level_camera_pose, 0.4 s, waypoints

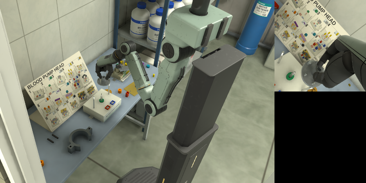R -97 1033 1226, -2 100 1, -97 -2 24, 7, tips 19 37 148, 21 74 150, 8 54 76, -13 52 68. Base. Camera 1257, 7 68 73, 100 -10 0
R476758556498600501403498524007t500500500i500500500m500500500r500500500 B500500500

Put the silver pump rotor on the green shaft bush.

R474770546498600500402498520000t502515496i503484495
